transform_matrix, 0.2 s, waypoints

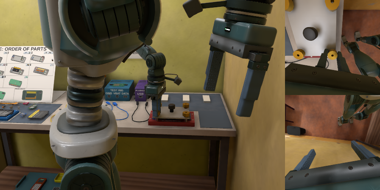R 224 -331 337, -17 2 -98, -1 100 2, 110. L 254 288 54, 0 -1 -100, -53 -85 0, 27. Base. Camera 1 -751 500, 18 93 -33, 98 -20 -3
right matrix: -0.985 -0.014 -0.172 0.224 -0.018 1.000 0.018 -0.331 0.172 0.020 -0.985 0.337; gripper: 0.110
left matrix: 0.847 -0.531 0.001 0.254 -0.531 -0.847 -0.005 0.288 0.004 0.004 -1.000 0.054; gripper: 0.027
base: 0.000 0.000 0.000

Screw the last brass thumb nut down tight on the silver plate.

left matrix: 0.845 -0.535 0.001 0.254 -0.535 -0.845 -0.005 0.288 0.004 0.004 -1.000 0.054; gripper: 0.023
